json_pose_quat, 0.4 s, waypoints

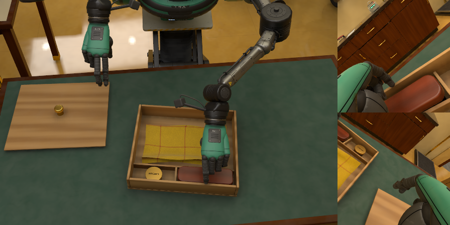R 478 -246 203, 1 0 -100, 99 -12 0, 96, tips 15 -12 123, 24 106 124, 6 106 125, -10 40 66, -21 39 59. L 761 32 63, 23 -4 -97, -97 11 -23, 38, tips 15 -10 124, 15 -83 125, 6 -43 74, -10 -41 66, -21 -39 60. Base. Camera 1313 -103 1008, -63 3 -78, 5 100 0
{"right": {"position": [0.478, -0.246, 0.203], "rotation": [0.001, 0.749, 0.662, 0.002], "gripper": 0.096, "thumb": [0.015, -0.012, 0.123], "index": [0.024, 0.106, 0.124], "middle": [0.006, 0.106, 0.125], "ring": [-0.010, 0.040, 0.066], "little": [-0.021, 0.039, 0.059]}, "left": {"position": [0.761, 0.032, 0.063], "rotation": [0.070, -0.662, 0.740, -0.092], "gripper": 0.038, "thumb": [0.015, -0.010, 0.124], "index": [0.015, -0.083, 0.125], "middle": [0.006, -0.043, 0.074], "ring": [-0.010, -0.041, 0.066], "little": [-0.021, -0.039, 0.060]}, "base": [0.000, 0.000, 0.000]}

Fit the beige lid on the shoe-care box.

{"right": {"position": [0.478, -0.256, 0.197], "rotation": [0.003, 0.764, 0.645, 0.001], "gripper": 0.067, "thumb": [0.015, 0.007, 0.124], "index": [0.024, 0.088, 0.126], "middle": [0.006, 0.088, 0.125], "little": [-0.022, 0.040, 0.059]}, "left": {"position": [0.751, 0.042, 0.099], "rotation": [0.066, -0.663, 0.741, -0.087], "index": [0.015, -0.084, 0.125]}}
